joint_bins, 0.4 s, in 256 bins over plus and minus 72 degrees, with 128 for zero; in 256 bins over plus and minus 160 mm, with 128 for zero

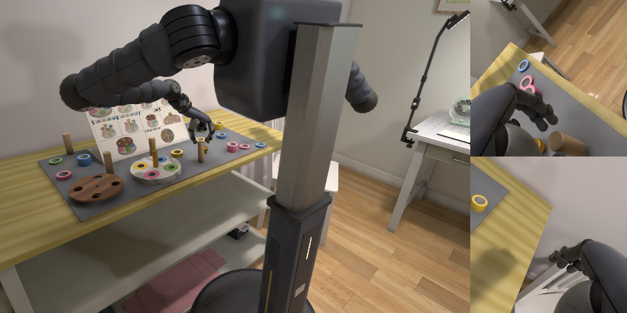R joints -22 44 50 126 62 -90 -3, 354 -480 261, 0 0 -100, 100 0 0, 96, tips 15 -12 123, 21 106 124, 4 106 125, -13 107 122, -28 104 102. L joints 58 36 -89 110 81 -51 -37, 355 10 105, 0 0 -100, 26 97 0, 33, tips 15 -23 124, 24 -71 125, 6 -71 125, -10 -40 66, -22 -39 59. Torso joints 815. Base. Camera -491 569 550, 67 -59 -45, -64 -77 4

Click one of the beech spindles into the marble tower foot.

128 128 128 128 128 128 128 255 128 128 128 128 128 128 128 128 128 128 128 128 128 128 128 126 127 127 125 127 130 126 67 128 124 128 128 130 128 128 129 128 129 128 127 128 128 128 128 128 128 128
